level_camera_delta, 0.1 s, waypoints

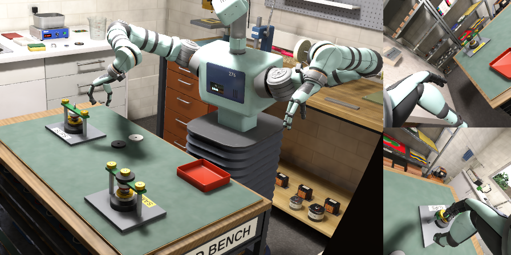R -281 596 1550, 0 100 0, -98 0 18, 37, tips 13 14 104, 20 64 105, 5 63 105. L 333 486 1224, 0 100 0, 65 0 76, 81, tips 13 10 103, 18 -89 104, 3 -90 105. Camera 767, 3 40 92, 100 -7 0

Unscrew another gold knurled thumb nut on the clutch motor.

R470499507500518500499t500500500i501500501m500500500 L500500500500500500500
